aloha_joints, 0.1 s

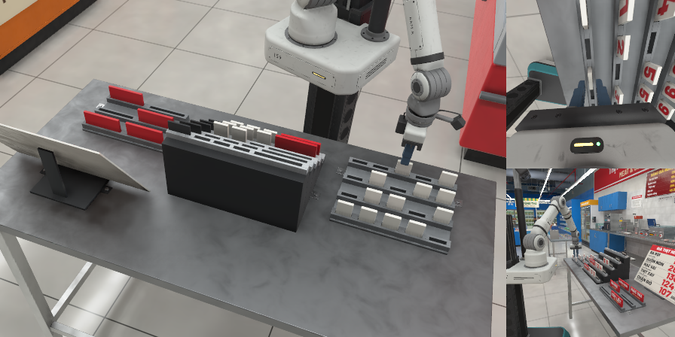R joints -63 40 104 -1 35 134, 300 475 74, 1 0 -100, 94 34 1, 20. Torso joints 533. Base. Camera 1303 768 957, -56 -44 -70, -64 77 3
[-1.105, 0.699, 1.823, -0.011, 0.617, 2.340, 0.18, 0.533, 0.000, 0.000, 0.000]

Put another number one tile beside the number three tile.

[-1.104, 0.704, 1.824, -0.007, 0.609, 2.336, 0.18, 0.533, 0.000, 0.000, 0.000]
